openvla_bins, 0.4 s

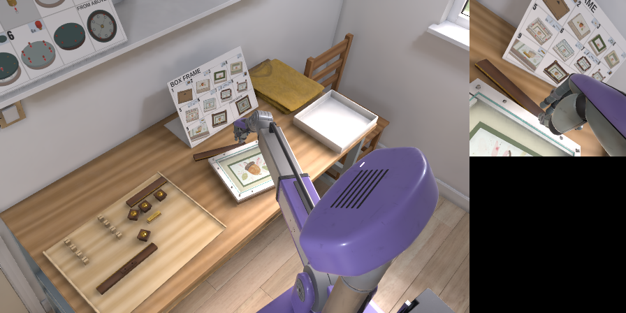R 19 -70 1842, -7 67 74, -48 -67 56, 4, tips 15 39 122, 24 59 122, 6 56 123, -9 31 78, -18 32 70. Base. Camera 1390, 6 -68 -73

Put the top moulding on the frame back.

68 128 118 128 135 136 98 128 120 128 128 137 128 128 137 128 128 128 128 128 128 128 128 128 128
